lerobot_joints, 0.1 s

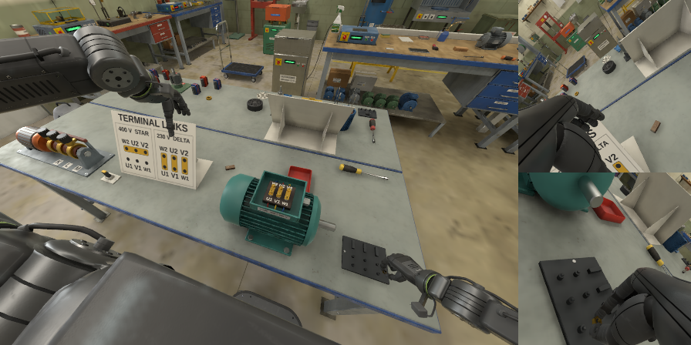R joints 59 83 -108 117 25 -16 46, 365 -317 55, 0 0 -100, 86 50 0, 0, tips 12 29 105, 14 47 106, 5 37 56, -8 35 50, -18 34 45. L joints 7 109 4 124 84 -64 53, 443 369 404, 0 0 -100, -98 -21 0, 81, tips 13 10 103, 18 -89 104, 3 -90 105, -11 -90 102, -24 -88 86. Torso joints 812. Base. Camera 125 25 678, 61 21 -77, 33 -94 0
{"right_j1.pos": 58.7, "right_j2.pos": 83.3, "right_j3.pos": -107.8, "right_j4.pos": 116.8, "right_j5.pos": 24.9, "right_j6.pos": -16.5, "right_j7.pos": 45.5, "right_grip.pos": 1, "right_thumb_x.pos": 12.4, "right_thumb_y.pos": 28.8, "right_thumb_z.pos": 104.6, "right_index_x.pos": 14.4, "right_index_y.pos": 47.0, "right_index_z.pos": 105.7, "right_middle_x.pos": 5.2, "right_middle_y.pos": 36.7, "right_middle_z.pos": 55.9, "right_ring_x.pos": -8.0, "right_ring_y.pos": 34.6, "right_ring_z.pos": 49.8, "right_little_x.pos": -18.1, "right_little_y.pos": 34.4, "right_little_z.pos": 44.7, "left_j1.pos": 7.3, "left_j2.pos": 109.2, "left_j3.pos": 4.0, "left_j4.pos": 124.3, "left_j5.pos": 83.6, "left_j6.pos": -63.8, "left_j7.pos": 52.7, "left_grip.pos": 100, "left_thumb_x.pos": 12.6, "left_thumb_y.pos": 10.4, "left_thumb_z.pos": 103.3, "left_index_x.pos": 17.7, "left_index_y.pos": -89.0, "left_index_z.pos": 104.3, "left_middle_x.pos": 3.4, "left_middle_y.pos": -89.5, "left_middle_z.pos": 105.3, "left_ring_x.pos": -10.5, "left_ring_y.pos": -90.1, "left_ring_z.pos": 102.1, "left_little_x.pos": -23.7, "left_little_y.pos": -87.9, "left_little_z.pos": 85.7, "t1.pos": 812.1, "forward.pos": 0.0, "left.pos": 0.0, "turn_left.pos": 0.0}

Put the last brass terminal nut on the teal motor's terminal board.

{"right_j1.pos": 66.1, "right_j2.pos": 87.9, "right_j3.pos": -108.4, "right_j4.pos": 123.1, "right_j5.pos": 42.7, "right_j6.pos": -21.0, "right_j7.pos": 28.7, "right_grip.pos": 0, "right_thumb_x.pos": 13.4, "right_thumb_y.pos": 35.5, "right_thumb_z.pos": 102.8, "right_index_x.pos": 15.2, "right_index_y.pos": 40.1, "right_index_z.pos": 103.6, "right_middle_x.pos": 5.1, "right_middle_y.pos": 36.6, "right_middle_z.pos": 56.2, "right_ring_x.pos": -8.0, "right_ring_y.pos": 34.7, "right_ring_z.pos": 49.7, "right_little_x.pos": -17.7, "right_little_y.pos": 33.9, "right_little_z.pos": 45.0, "left_j1.pos": 7.4, "left_j2.pos": 109.2, "left_j3.pos": 3.9, "left_j4.pos": 124.4, "left_j5.pos": 83.6, "left_j6.pos": -63.8, "left_j7.pos": 52.7, "left_grip.pos": 100, "left_thumb_x.pos": 12.6, "left_thumb_y.pos": 10.4, "left_thumb_z.pos": 103.3, "left_index_x.pos": 17.7, "left_index_y.pos": -89.0, "left_index_z.pos": 104.3, "left_middle_x.pos": 3.4, "left_middle_y.pos": -89.5, "left_middle_z.pos": 105.2, "left_ring_x.pos": -10.6, "left_ring_y.pos": -90.1, "left_ring_z.pos": 102.1, "left_little_x.pos": -23.7, "left_little_y.pos": -87.9, "left_little_z.pos": 85.7, "t1.pos": 812.1, "forward.pos": 0.0, "left.pos": 0.0, "turn_left.pos": 0.0}
